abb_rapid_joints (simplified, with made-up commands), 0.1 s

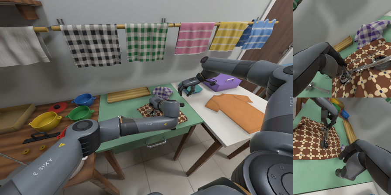R joints 86 85 -101 68 153 -64 -80, 585 -452 879, 2 6 -100, 48 87 7, 30, tips 16 24 124, 26 70 125, 6 70 124, -13 40 67. L joints 76 -3 -85 73 21 -92 108, 561 -221 838, 30 3 -95, -94 -18 -30, 0, tips 16 -41 122, 24 -50 125, 6 -49 123, -14 -43 56. Torso joints 554. Base. Head -17 40. Camera 132 -26 1319, 73 -23 -64, -30 -95 0
T_ROB_R: MoveAbsJ [85.6,84.8,-100.7,68.2,153.2,-63.9,-79.7], v10, fine, tool0;
T_ROB_R: g_MoveTo 29.9;
T_ROB_R: Set_thumb [16.4,23.8,123.5];
T_ROB_R: Set_index [25.6,70.3,124.6];
T_ROB_R: Set_middle [5.6,70.1,124.5];
T_ROB_R: Set_ring [-13.1,40.1,66.9];
T_ROB_L: MoveAbsJ [76.2,-2.6,-84.6,73.1,20.6,-91.7,107.5], v10, fine, tool0;
T_ROB_L: g_MoveTo 0.0;
T_ROB_L: Set_thumb [16.5,-41.4,122.2];
T_ROB_L: Set_index [23.7,-50.2,124.7];
T_ROB_L: Set_middle [5.6,-49.1,123.0];
T_ROB_L: Set_ring [-13.5,-42.6,56.2];
Set_torso [554.4];
Set_base [0.0,0.0,0.0];
Set_head [-17.3,40.0];

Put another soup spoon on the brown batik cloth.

T_ROB_R: MoveAbsJ [85.5,84.8,-100.7,68.2,153.3,-63.9,-79.8], v10, fine, tool0;
T_ROB_R: g_MoveTo 29.8;
T_ROB_R: Set_thumb [16.5,24.3,123.6];
T_ROB_R: Set_index [25.6,70.4,124.6];
T_ROB_R: Set_middle [5.6,70.2,124.4];
T_ROB_R: Set_ring [-13.3,40.1,67.0];
T_ROB_L: MoveAbsJ [78.5,-5.3,-87.0,68.8,23.2,-89.9,109.7], v200, fine, tool0;
T_ROB_L: Set_thumb [18.4,-51.1,118.5];
T_ROB_L: Set_index [22.8,-43.7,122.2];
T_ROB_L: Set_middle [5.6,-45.8,121.3];
T_ROB_L: Set_ring [-13.4,-42.5,56.4];
